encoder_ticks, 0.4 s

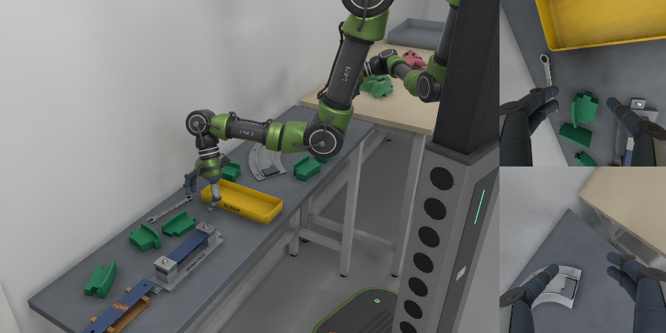R joints 30 2 89 68 -75 67, 580 -326 123, 59 13 -80, -35 -85 -40, 70, tips 0 -44 146, 12 43 146, -12 43 146. L joints 33 6 90 -21 -112 -30, 418 489 74, 24 19 -95, -97 -6 -26, 70, tips 0 44 146, 12 -43 147, -12 -43 147. Torso joints 789. Base. Camera -567 1112 880, 66 -55 -52, -65 -76 -3
2386,2071,3057,2824,1195,2816,70,0,-44,146,12,43,146,-12,43,146,2426,2112,3067,1810,768,1705,70,0,44,146,12,-43,147,-12,-43,147,789,0,0,2048

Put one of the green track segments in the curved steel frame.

2385,2072,3056,2823,1196,2816,70,0,-44,146,12,43,147,-12,43,147,2506,2155,3043,1841,775,1600,70,0,45,146,12,-43,147,-12,-43,147,789,0,0,2048
